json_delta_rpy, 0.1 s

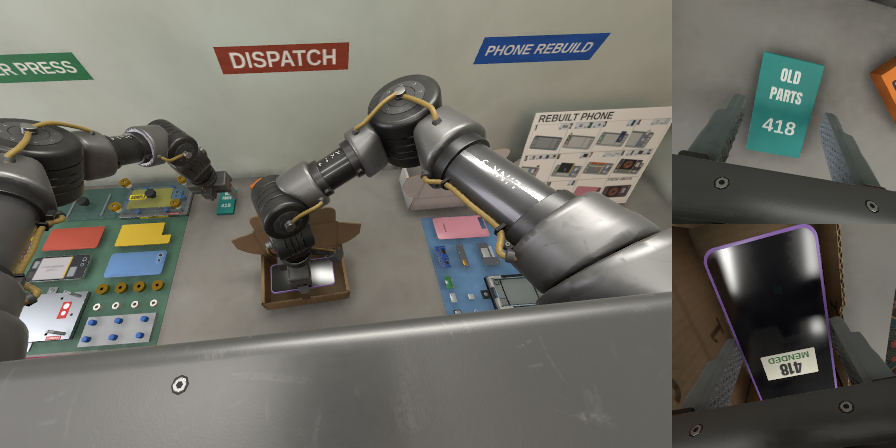R 342 55 96, 0 0 -100, -100 -5 0, 75. L 649 311 41, 20 -1 -98, -3 -100 0, 64. Base. Head -6 60. Camera 116 -6 729, 50 -5 -87, -10 -100 0

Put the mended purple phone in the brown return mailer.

{"right": {"position": {"x": 2.3, "y": 0.0, "z": -14.6}, "grip": 0.64}}
